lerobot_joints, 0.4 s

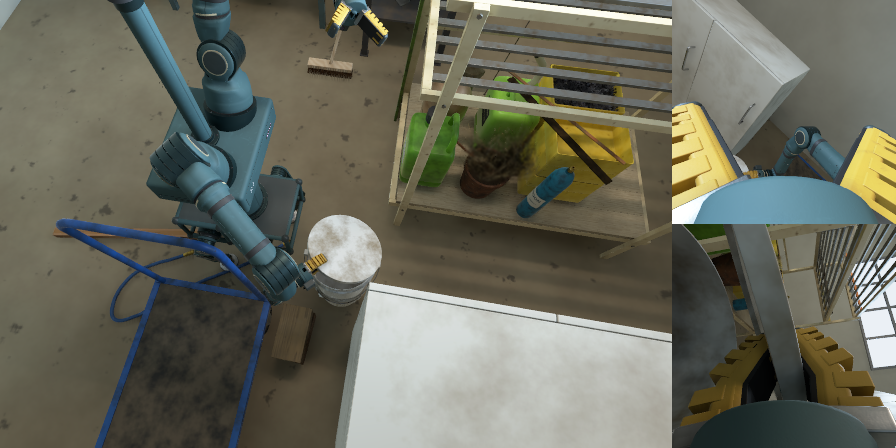R joints 38 90 -21 92 97 97 -104, 418 -245 665, 69 72 0, 0 0 100, 1. L joints 1 -4 0 123 76 58 88, 462 91 1307, 39 -91 -13, -81 -41 43, 87. Torso joints 117. Camera 533 -601 1922, -7 37 -93, 98 17 0
{"right_j1.pos": 38.4, "right_j2.pos": 90.0, "right_j3.pos": -21.0, "right_j4.pos": 91.8, "right_j5.pos": 96.8, "right_j6.pos": 96.9, "right_j7.pos": -103.6, "right_grip.pos": 1, "left_j1.pos": 1.4, "left_j2.pos": -3.8, "left_j3.pos": -0.2, "left_j4.pos": 122.6, "left_j5.pos": 76.0, "left_j6.pos": 57.9, "left_j7.pos": 88.0, "left_grip.pos": 100, "t1.pos": 117.2}

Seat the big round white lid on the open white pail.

{"right_j1.pos": 40.9, "right_j2.pos": 97.1, "right_j3.pos": -21.0, "right_j4.pos": 81.6, "right_j5.pos": 97.4, "right_j6.pos": 96.4, "right_j7.pos": -100.9, "right_grip.pos": 0, "left_j1.pos": 1.4, "left_j2.pos": -3.8, "left_j3.pos": -0.2, "left_j4.pos": 122.7, "left_j5.pos": 76.0, "left_j6.pos": 58.0, "left_j7.pos": 87.8, "left_grip.pos": 100, "t1.pos": 117.8}
